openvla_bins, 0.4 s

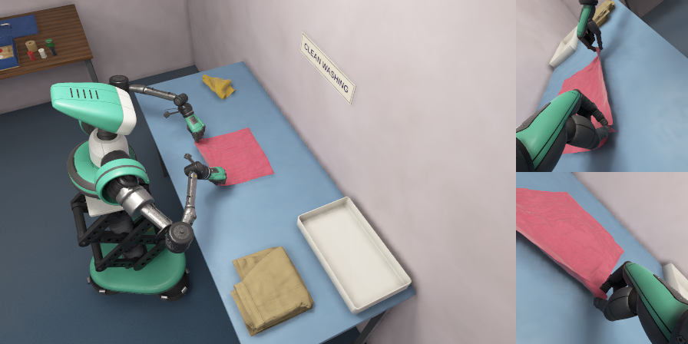R -188 51 1857, 3 62 79, 83 -45 32, 0, tips 16 41 123, 17 54 124, 7 45 62, -10 43 56, -22 41 51. L -318 -164 2029, 4 66 75, -65 -56 52, 0, tips 14 -40 123, 17 -54 124, 7 -45 63, -10 -43 56, -22 -41 51. Base. Camera 2320, 2 -63 -77

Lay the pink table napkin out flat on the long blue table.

103 145 130 126 120 129 0 128 129 128 128 128 128 128 128 128 128 128 128 128 128 128 103 146 131 131 129 142 0 128 128 128 128 128 128 128 128 128 128 128 128 128 128 128 128 128 128
